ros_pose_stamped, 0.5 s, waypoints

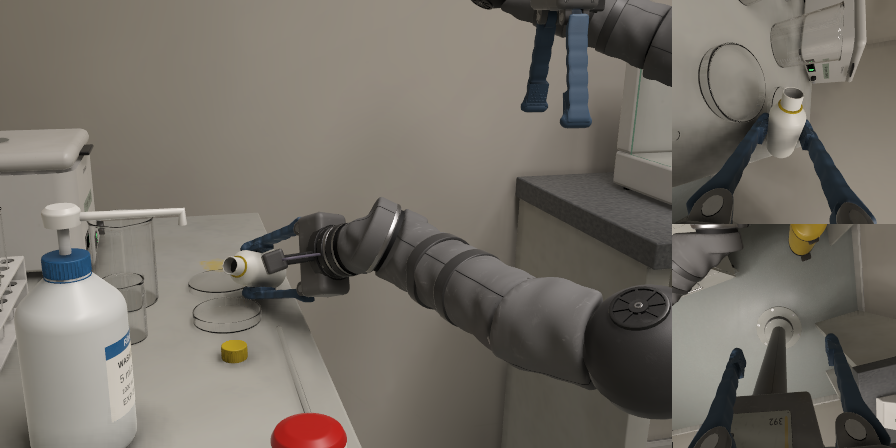R 327 -94 270, 0 0 -100, 7 -100 0, 124. L 700 -147 44, 67 -65 -37, 6 -46 89, 43. Camera 600 792 384, -1 -96 -28, -100 1 0
right_pose: {position: {x: 0.3270, y: -0.0939, z: 0.2696}, orientation: {x: -0.999, y: -0.033, z: 0.001, w: 0.001}}
right_gripper: {position: 0.1240}
left_pose: {position: {x: 0.7001, y: -0.1465, z: 0.0444}, orientation: {x: 0.802, y: 0.209, z: 0.291, w: 0.478}}
left_gripper: {position: 0.0432}

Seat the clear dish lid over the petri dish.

right_pose: {position: {x: 0.3269, y: -0.0938, z: 0.2696}, orientation: {x: -0.999, y: -0.033, z: 0.000, w: 0.001}}
left_pose: {position: {x: 0.7038, y: -0.1494, z: 0.0412}, orientation: {x: 0.768, y: 0.306, z: 0.232, w: 0.512}}
left_gripper: {position: 0.0336}
